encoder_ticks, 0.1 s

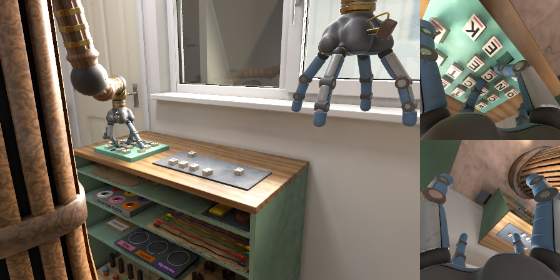R joints 87 87 -121 132 66 -70 -40, 416 -417 319, 0 0 -100, 0 100 0, 195, tips 0 -110 179, 109 0 179, 0 109 179, -109 0 179. L joints 5 9 49 83 -7 -89 -43, 425 610 41, 0 0 -100, -98 -18 0, 33, tips 0 25 179, 136 0 165, 0 -28 179, -140 0 163. Torso joints 621. Base. Camera -180 -648 419, 66 70 -26, 73 -69 -1
3038,3035,671,3546,2797,1255,1593,195,0,-110,179,109,0,179,0,109,179,-109,0,179,2107,2154,2607,2991,1968,1035,1554,33,0,25,179,136,0,165,0,-28,179,-140,0,163,621,0,0,2048

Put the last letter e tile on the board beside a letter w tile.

3039,3035,671,3547,2797,1255,1593,195,0,-110,179,109,0,179,0,109,179,-109,0,179,2101,2147,2603,3024,1974,1007,1560,36,0,28,179,139,0,163,0,-29,179,-142,0,161,621,0,0,2048
